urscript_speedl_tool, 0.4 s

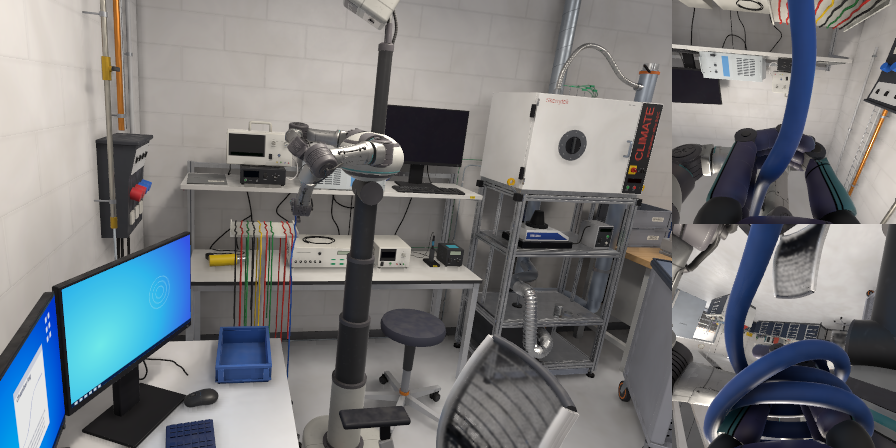R -18 269 1654, 65 54 -53, 41 34 85, 0, tips 0 23 79, 8 -17 87, -8 -17 88. L -127 382 1730, -20 9 98, -98 -1 -20, 0, tips 0 -17 72, 8 12 69, -8 12 69. Camera 1756, 2 26 97, 100 -8 0

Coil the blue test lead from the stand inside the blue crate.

speedl(in_tool([0.000, 0.000, 0.000, 0.00, 0.00, 0.00]), a=5) # right
rq_move(255) # right
set_thumb([0.000, 0.000, 0.000]) # right
set_index([0.000, 0.000, 0.000]) # right
set_middle([0.000, 0.000, 0.000]) # right
speedl(in_tool([0.000, 0.000, 0.000, 0.00, 0.00, 0.00]), a=5) # left
rq_move(255) # left
set_thumb([0.000, 0.000, 0.000]) # left
set_index([0.000, 0.000, 0.000]) # left
set_middle([0.000, 0.000, 0.000]) # left
